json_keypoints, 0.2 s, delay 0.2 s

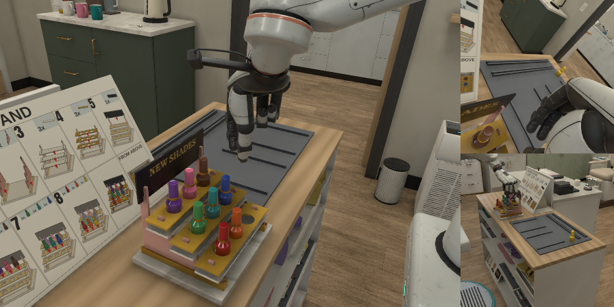R 540 96 178, -1 0 -100, 53 -85 0, 21, tips 21 45 177, 34 88 178, 9 87 178, -13 56 91, -30 56 83. Base. Camera 299 673 509, 36 -79 -49, -90 -44 4
{"arm": {"points": [540.3, 96.5, 297.5, 528.8, 113.3, 177.6, 550.3, 78.8, 177.5], "thumb": [21.0, 45.5, 176.7], "index": [33.9, 87.6, 178.2], "middle": [8.6, 87.3, 177.6], "ring": [-13.5, 55.6, 91.5], "little": [-30.3, 56.3, 83.4]}, "base": [0.0, 0.0, 0.000]}

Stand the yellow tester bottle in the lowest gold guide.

{"arm": {"points": [576.7, 6.8, 293.0, 565.8, 21.6, 172.7, 589.2, -11.9, 173.3], "thumb": [21.1, 45.4, 176.7], "index": [33.9, 87.0, 178.2], "middle": [8.6, 86.9, 177.7], "ring": [-14.5, 56.6, 93.5], "little": [-30.4, 55.3, 84.1]}, "base": [-0.2, -0.1, 0.000]}
